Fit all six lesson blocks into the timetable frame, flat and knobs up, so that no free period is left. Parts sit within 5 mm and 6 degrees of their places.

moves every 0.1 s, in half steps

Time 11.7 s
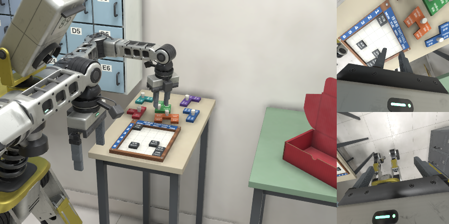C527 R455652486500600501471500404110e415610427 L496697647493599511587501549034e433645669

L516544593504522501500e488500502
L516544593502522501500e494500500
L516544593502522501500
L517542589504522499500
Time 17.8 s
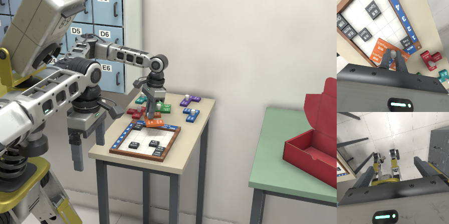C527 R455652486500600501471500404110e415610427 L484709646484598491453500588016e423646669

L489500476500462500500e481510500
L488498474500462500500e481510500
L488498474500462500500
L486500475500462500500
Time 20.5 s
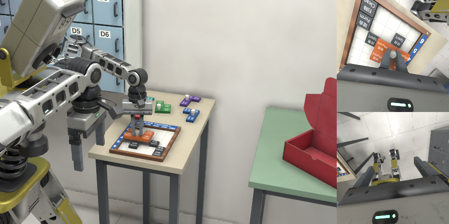C527 R455652486500600501471500404110e415610427 L474717627500598482400500500016e411647669

L499500504
L500502500
L500504500
L500506500
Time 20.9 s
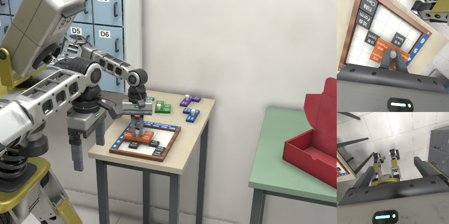C527 R455652486500600501471500404110e415610427 L474718627500598482400500500016e411647669

L500506500
L500508500
L500510500
L500512500e504508499
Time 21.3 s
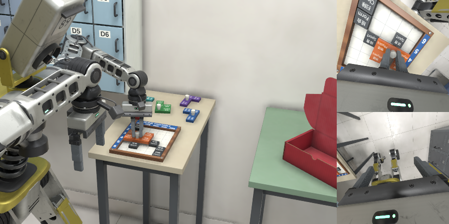C527 R455652486500600501471500404110e415610427 L474720627500598482400500500016e412647669

L500510500
L499508498
hold
hold
L500500500
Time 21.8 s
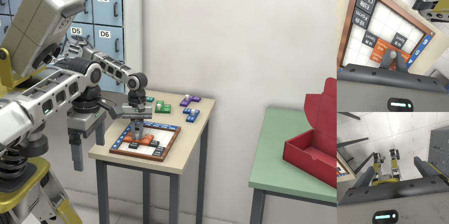C527 R455652486500600501471500404110e415610427 L474721627500598482400500500016e412648669

hold
L500502500500500500510
L500502500500500500508
L500500500
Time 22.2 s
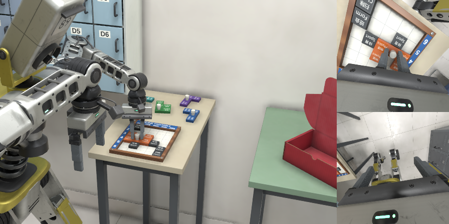C527 R455652486500600501471500404110e415610427 L474722627500598482400500499024e412648669

hold
L500498500
L500490500
L500480500
L502460508
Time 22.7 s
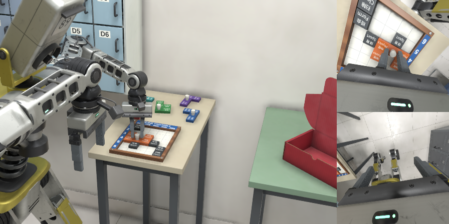C527 R455652486500600501471500404110e415610427 L474719627500598482400500500024e411648669

L504444520502500499500
L511454543504500501500e487504498
L518472566506502500510e491506499
L523488583506502500500e500498500
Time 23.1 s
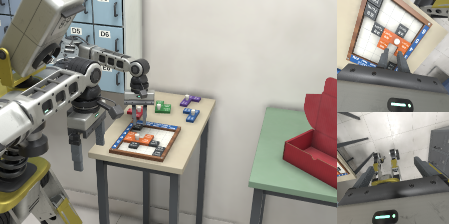C527 R455652486500600501471500404110e415610427 L476710636500599485400500500030e408648668

L524498593506502500500e504496501
L525500595507502502500e513500502
L527500594508500500500e513500502
L527502594508500500500e518502503
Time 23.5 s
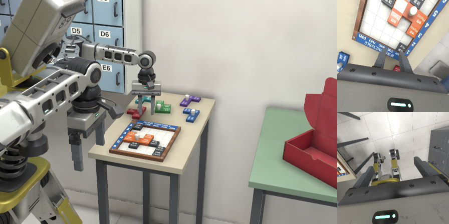C527 R455652486500600501471500404110e415609427 L482709657500599490400500501034e411648669

L525502595508502500500
L525500595508502500500
L526500592508500500500
L526504592508500500500
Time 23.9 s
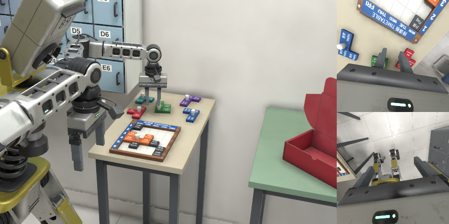C527 R455652486500600501471500404110e415610427 L488709677500600495400500502034e417647669

L524510591508502500500
L519520574506502500500
L514526552506500500500
L509522529
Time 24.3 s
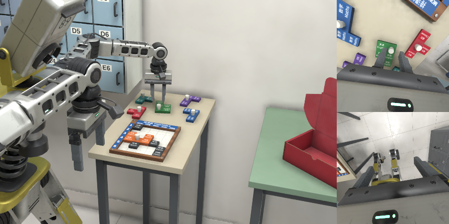C527 R455652486500600501471500404110e415610427 L492713693499600499400499503034e426646669

L503514510
L501506502
hold
hold
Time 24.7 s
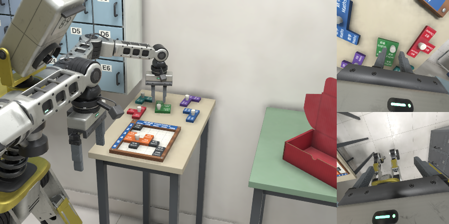C527 R455652486500600501471500404110e415610427 L493715695500600500400500503034e427646669

L500512500
L500524500
L500530500
L500532500e506508498
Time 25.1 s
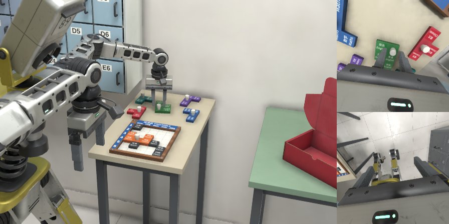C527 R455652486500600501471500404110e415610427 L493720695500600500400500503034e428646669

L500526500
L500514500
L500506500
hold
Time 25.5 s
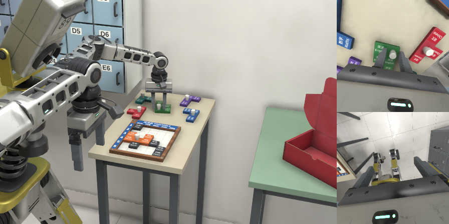C527 R455652486500600501471500404110e415610427 L493723695500600500400500503034e429647669

hold
L500500500500500500466
hold
hold
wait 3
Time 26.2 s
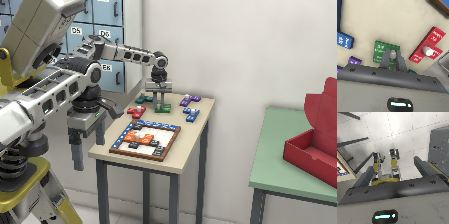C527 R455652486500600501471500404110e415610427 L493723695500600500400500503016e429647669

L500488500
L500474500500502500500
L501452498500506500500
L501436496500510500500
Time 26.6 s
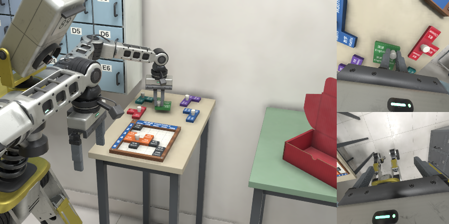C527 R455652486500600501471500404110e415610427 L493717695500600500400500505016e427647669

L501446489500520500500
L503468482500532500500
L504486480500538500500
L506496477500538500500
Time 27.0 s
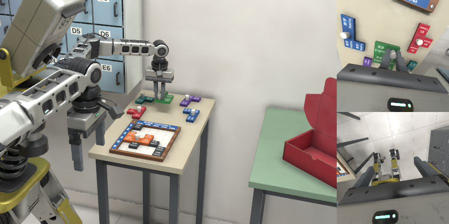C527 R455652486500600501471500404110e415610427 L493709691500600500403500526016e425646669

L505500475500538500500
L503500476500538500500
L504500478500536500500e498508499
L506500477500536500500
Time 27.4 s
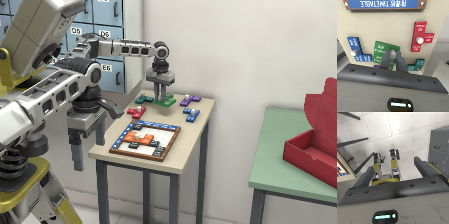C527 R455652486500600501471500404110e415610427 L494709686500600500415500552016e424647669

L505498475500538500500
L503500476500538500500
L504500478498538501500
L506500477498538501500
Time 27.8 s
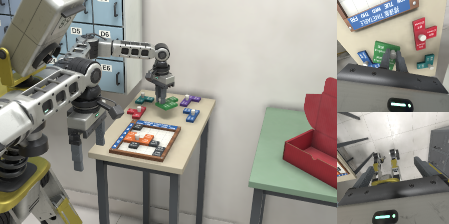C527 R455652486500600501471500404110e415609427 L495709681500600500434500575016e424646669

L505498475500538500500
L505498475499538498500
L504498478499538498500
L504500478500538500500
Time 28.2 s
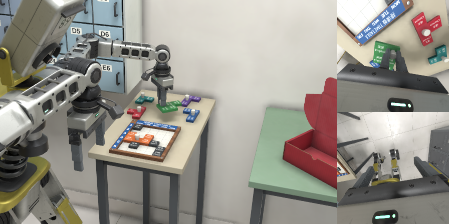C527 R455652486500600501471500404110e415609427 L496709676500600500459500591016e425646669

L504500478500538500500
L505500475500538500500
L505498475500536500500
L505498475500536500500e504506499
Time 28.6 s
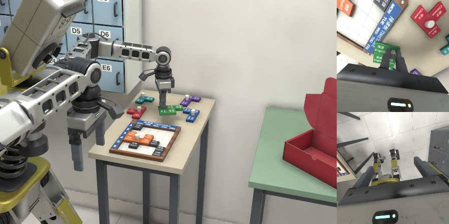C527 R455652486500600501471500404110e415609427 L497709670500600500486500599016e425646669

L504500478500538500500
L504500478500538500500
L504500478500538500500
L505500475500538500500
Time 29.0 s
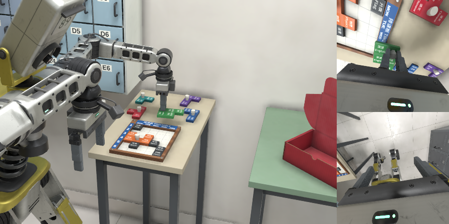C527 R455652486500600501471500404110e415609427 L498709665500600500516500599016e426646669

L505498475500538500500
L505498475500538500500
L504500478500536500500
L504500478499536498500
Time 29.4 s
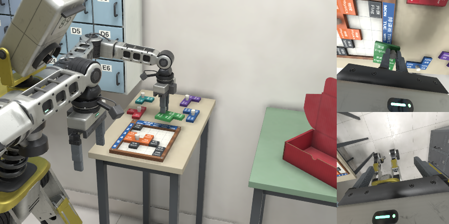C527 R455652486500600501471500404110e415609427 L499709660500600500543500590016e428646669

L504498478499538498500
L503498476500538500500
L505500475500538500500
L506500477498538501500e510506497
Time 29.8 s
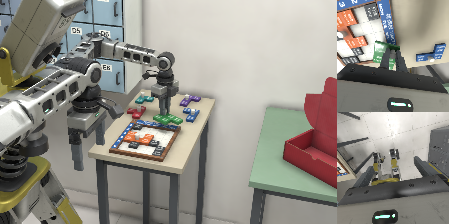C527 R455652486500600501471500404110e415609427 L500709655500600500568500574016e429645669

L505500475498538501500
L505500475500538500500
L504500478500538500500
L504498478500538500500
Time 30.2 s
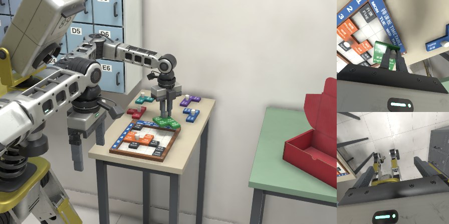C527 R455652486500600501471500404110e415610427 L501709650500600500586500551016e431646669

L503498476500538500500
L505500475500536500500
L506500477500536500500
L504498478500538500500
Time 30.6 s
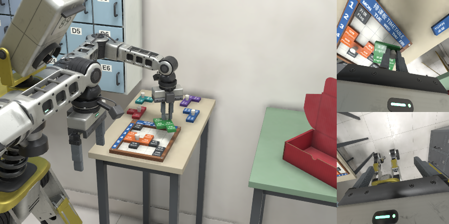C527 R455652486500600501471500404110e415610427 L502709645500600500597500524016e434645668

L503498476500538500500
L503500476500538500500
L506500477500538500500
L506500477500536500500
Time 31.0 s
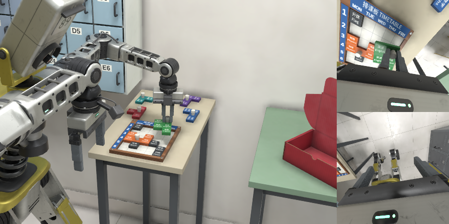C527 R455652486500600501471500404110e415610427 L502709639500600500600500495016e437645668

L503508482498532501500
L502516487498528501500
L500528494500516500500
L499534498
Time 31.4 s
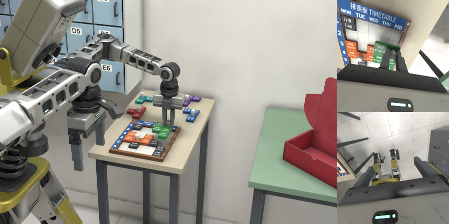C527 R455652486500600501471500404110e415610427 L503713636500600500597500475016e439645667

L500526500500500500500
L500514500
L500506500
L500502500
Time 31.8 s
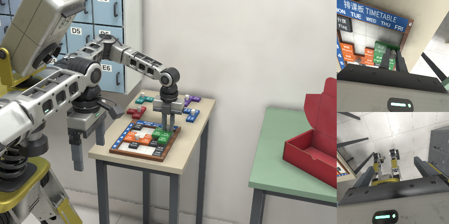C527 R455652486500600501471500404110e415610427 L503717636500600500597500475016e440645667

hold
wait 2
L500502500
L501504502
L501506502
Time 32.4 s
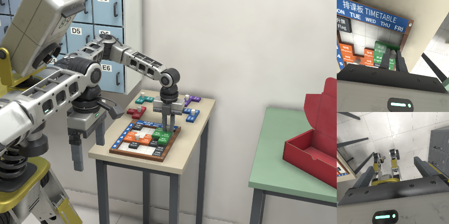C527 R455652486500600501471500404110e415610427 L503718637500600500597500475016e440645667

L500506500
L500508500
L500508500
L500510500
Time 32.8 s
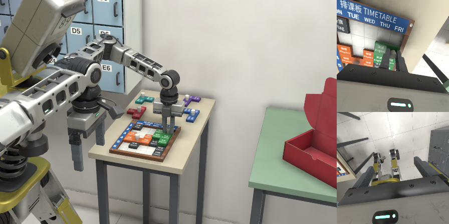C527 R455652486500600501471500404110e415610427 L503720637500600500597500475016e441645667

L499510498
L499510498
L499508498
L500506500
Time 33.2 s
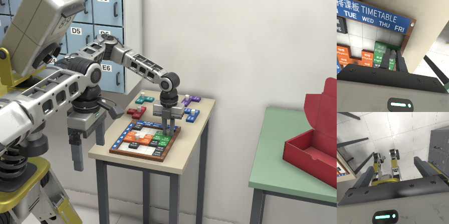C527 R455652486500600501471500404110e415610427 L503722636500600500597500475016e441645667

L500502500
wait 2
L500502500500500500510
L500502500500500500507
hold
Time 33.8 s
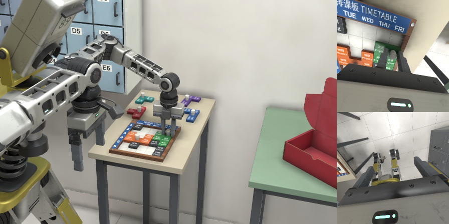C527 R455652486500600501471500404110e415610427 L503722636500600500597500475023e441645667

hold
L500494500
L500484500
L501468504500498500500
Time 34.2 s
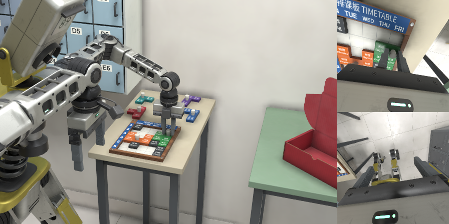C527 R455652486500600501471500404110e415610427 L503721636500600500597500475023e441645667

L505446511502494499500
L518444530504490499500
L532460555506482498500
L542480577508476500511
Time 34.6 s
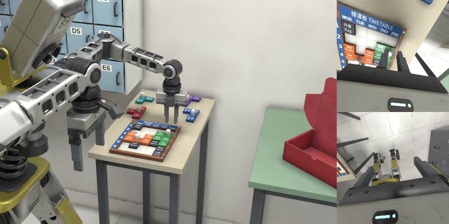C527 R455652486500600501471500404110e415610427 L507710643501600502599500483023e440644667

L548492590510476499500
L550500594510476499500
L552500595510474499500
L552502595511474501500
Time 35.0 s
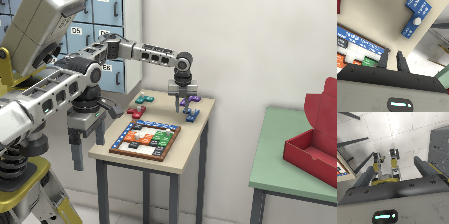C527 R455652486500600501471500404110e415610427 L518709663500600509600500502029e447645665

L552508595511476501500
Re500500500 L545514585511478501500e562498470
L535522565508480500500
L525520540506486498500
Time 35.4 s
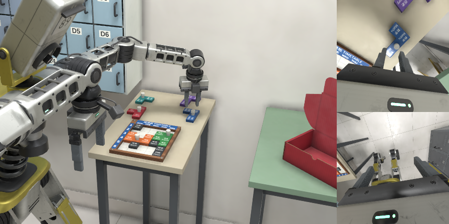C527 R455652486500600501471500404110e415610427 L528712681497599515598500520034e460645659

L510520520504494501500
L504510507
hold
hold
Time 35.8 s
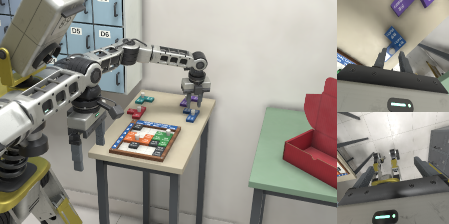C527 R455652486500600501471500404110e415609427 L529715683496599517597500522034e463646657

L500512500
L501524502
L501532502500498500500
L500532500
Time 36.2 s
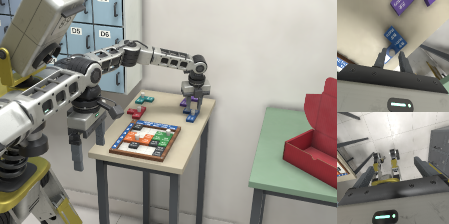C527 R455652486500600501471500404110e415610427 L529719684496599517597500523034e464647656

L500524500
L500514500
L500506500
L502502499
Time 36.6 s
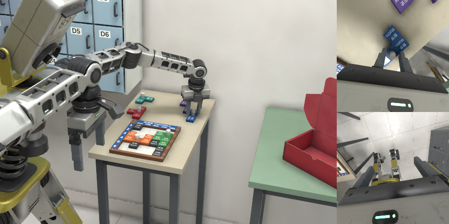C527 R455652486500600501471500404110e415610427 L529723684496599517597500523034e465649655

hold
L500500500500500500466
hold
hold
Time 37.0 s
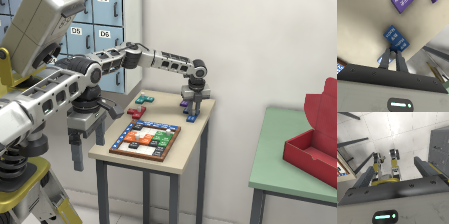C527 R455652486500600501471500404110e415610427 L529723684496599517597500523017e465649655

hold
L500494500
L500484500
L499464498500498500500
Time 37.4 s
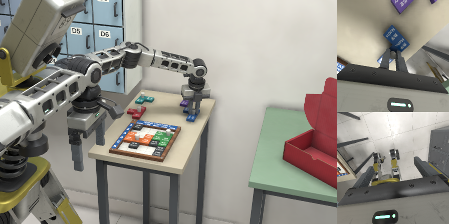C527 R455652486500600501471500404110e415610427 L529721684496599517597500523016e465648656

L497442497500494500500
L491438490500484500500
L481456481500472500500
L477478474500464500500
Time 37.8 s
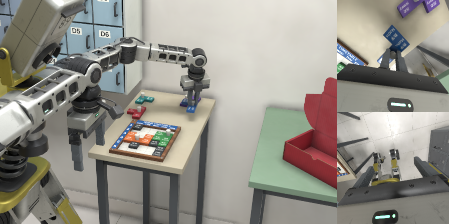C527 R455652486500600501471500404110e415609427 L527710681494599516594500535016e460645658

L474492470500462500500
L474498468500462500500
L472500469500462500500
L472500469500462500500
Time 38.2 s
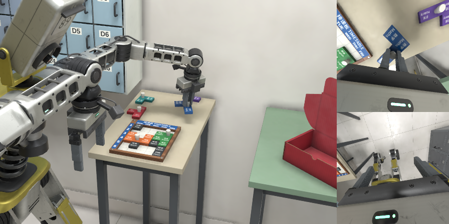C527 R455652486500600501471500404110e415609427 L521709675490598514580499560016e455645661

L471500467498462501500
L471500467498462501500
L474500468501462502500
L474500468500462500500
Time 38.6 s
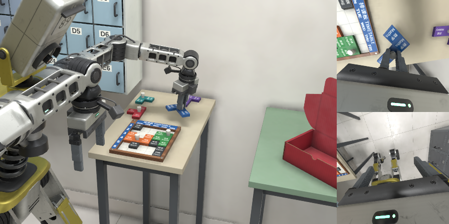C527 R455652486500600501471500404110e415609427 L515709668486598511559500581016e451645663

L473500466500462500500
L472500469500462500500
L474500468498462501500
L471500467498460501500
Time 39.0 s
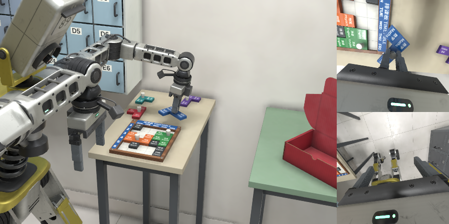C527 R455652486500600501471500404110e415609427 L509709661484599506533500594016e447645665

L471500467500462500500
L474500468500462500500
L474498468500462500500
L474498468500462500500
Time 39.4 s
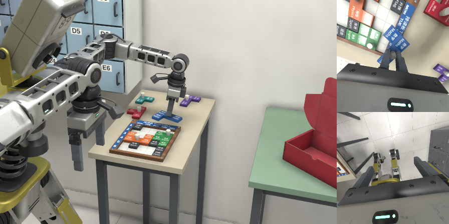C527 R455652486500600501471500404110e415609427 L503709653483599501504499600016e442645667

L474500468498462501500e478506503
L477504472498464501500e480506502
L481512479500468500500e485504500
L488522487500478500500e494500500
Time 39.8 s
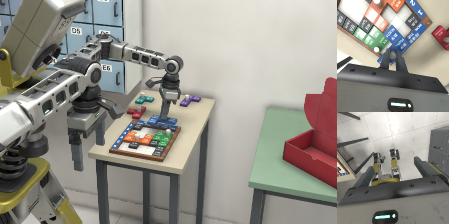C527 R455652486500600501471500404110e415610427 L497710648483599496477500597016e437645668

L496532493500490500500e501500498
L499530498e505500496
L500520500e504500499
L500510500500500500500e502500499
